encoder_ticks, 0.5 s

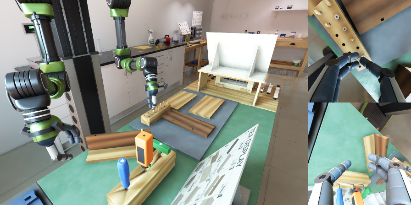R joints 31 5 109 3 -91 -153, 462 -388 156, -3 40 -92, -60 73 34, 39, tips 0 -29 146, 12 28 147, -12 27 147. L joints -19 -9 114 12 -67 161, 441 75 100, 0 1 -100, 80 -61 -1, 0, tips 0 8 144, 12 -10 146, -12 -7 145. Torso joints 727. Base. Camera 932 -538 534, -55 70 -46, 79 61 -1
2398,2109,3287,2082,1015,309,39,0,-29,146,12,28,147,-12,27,147,1832,1950,3340,2187,1282,3876,0,0,8,144,12,-10,146,-12,-7,145,727,0,0,2048

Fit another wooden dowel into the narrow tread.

2398,2109,3287,2082,1015,309,39,0,-28,146,12,28,147,-12,27,147,1642,2049,3292,2173,1208,3892,0,0,6,144,12,-5,144,-12,-8,145,727,0,0,2048
